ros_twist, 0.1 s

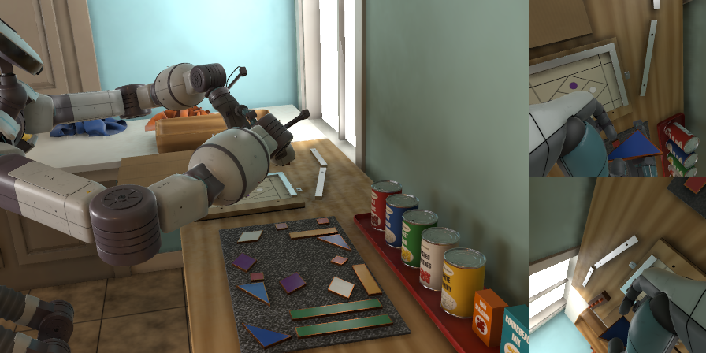R 833 -56 203, 6 98 18, 32 15 -93, 25, tips 24 27 134, 26 89 136, 9 55 79. L 787 -49 202, 27 -96 -12, -12 -16 98, 19, tips 24 -31 133, 26 -85 135, 8 -55 93. Camera 448 -1509 641, 22 91 -35, 97 -26 -6

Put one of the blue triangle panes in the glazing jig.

right_twist: {linear: {x: 0.000, y: 0.000, z: 0.000}, angular: {x: 0.00, y: 0.00, z: 0.00}}
right_gripper: {position: 0.010}
right_thumb: {thumb_x: 0.000, thumb_y: 0.000, thumb_z: 0.000}
right_index: {index_x: 0.000, index_y: 0.000, index_z: 0.000}
right_middle: {middle_x: 0.000, middle_y: 0.000, middle_z: 0.000}
left_twist: {linear: {x: 0.006, y: -0.011, z: -0.006}, angular: {x: 0.00, y: 0.00, z: 0.00}}
left_gripper: {position: 0.019}
left_thumb: {thumb_x: 0.000, thumb_y: 0.000, thumb_z: 0.000}
left_index: {index_x: 0.000, index_y: 0.000, index_z: 0.000}
left_middle: {middle_x: 0.000, middle_y: 0.000, middle_z: 0.000}
